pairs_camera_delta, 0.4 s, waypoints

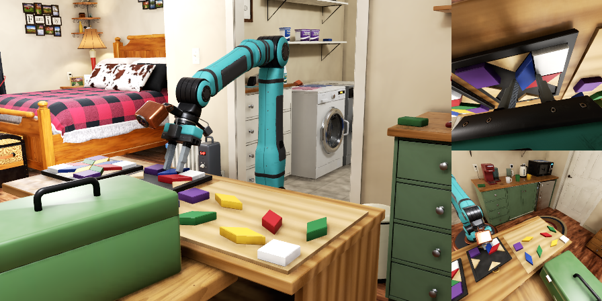R -147 47 1282, -24 96 -15, 81 11 -58, 37. Camera 1250, -2 -98 -22

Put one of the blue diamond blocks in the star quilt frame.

position x=+1 y=+0 z=+0 grip=+17
